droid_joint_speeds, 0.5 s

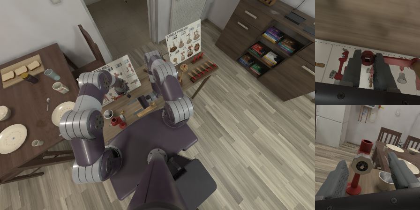R joints 12 75 25 102 -102 -85 132, 294 -17 200, -1 100 0, 89 1 46, 70. L joints -30 54 32 67 -21 17 50, 495 -33 112, 22 0 -98, -1 100 -1, 24. Torso joints 842. Base. Camera -10 -34 911, 30 -20 -93, -56 -83 0

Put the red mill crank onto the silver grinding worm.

[0.00, 0.00, 0.00, 0.00, 0.00, 0.00, 0.00, 0.25, 0.77, -0.54, 0.11, 1.17, -0.78, -1.47, 0.22, 1.00, 0.000, 0.000, 0.000, 0.000]
